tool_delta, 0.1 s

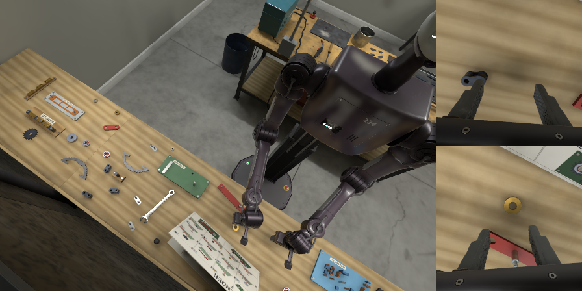R 232 1068 101, 0 100 0, -98 0 18, 50. L 409 1068 15, 0 100 1, -90 0 43, 66. Base. Camera 1967, 10 90 42, 99 -11 0

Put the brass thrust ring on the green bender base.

R510505522500500500500 L500500500 B500500500
